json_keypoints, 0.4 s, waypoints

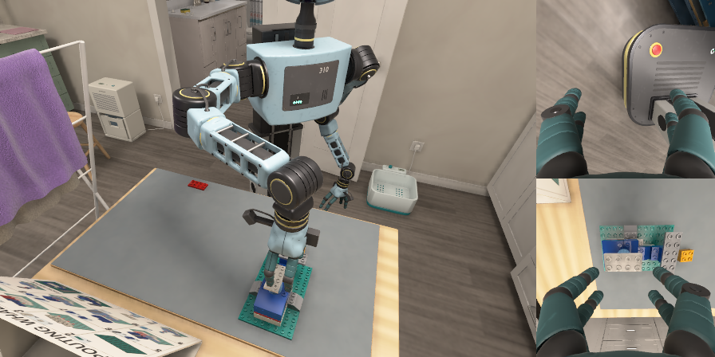R 580 -325 991, 1 0 -100, -70 71 -1, 70, tips 19 -42 131, 19 44 132, -19 41 131, -19 -41 132. L 59 268 468, 0 -18 -98, 0 -98 18, 112, tips 19 66 131, 19 -66 131, -19 -66 131, -19 66 131. Base. Camera 876 -520 1499, -70 35 -62, 43 90 3
{"right": {"points": [579.3, -324.6, 1110.7, 611.4, -357.2, 991.1, 548.6, -293.1, 990.4], "thumb": [18.6, -42.4, 131.5], "index": [18.6, 43.5, 131.5], "middle": [-18.6, 40.8, 131.4], "ring": [-18.6, -40.5, 131.5]}, "left": {"points": [59.5, 288.8, 586.4, 59.3, 202.9, 479.7, 59.0, 332.6, 456.7], "thumb": [18.6, 66.1, 131.1], "index": [18.6, -66.1, 131.1], "middle": [-18.6, -66.1, 131.1], "ring": [-18.6, 66.1, 131.1]}, "base": [0.0, 0.0, 0.000]}

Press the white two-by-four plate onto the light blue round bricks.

{"right": {"points": [558.1, -305.6, 1184.2, 593.7, -342.0, 1064.5, 523.5, -270.3, 1063.9], "thumb": [18.6, -48.1, 131.1], "index": [18.6, 48.3, 131.3], "middle": [-18.6, 48.6, 131.0], "ring": [-18.6, -47.7, 131.2]}, "left": {"points": [59.4, 289.1, 586.1, 59.2, 203.2, 479.6, 58.9, 332.8, 456.4], "index": [18.6, -66.1, 131.0], "middle": [-18.6, -66.1, 131.0], "ring": [-18.6, 66.1, 131.0]}}
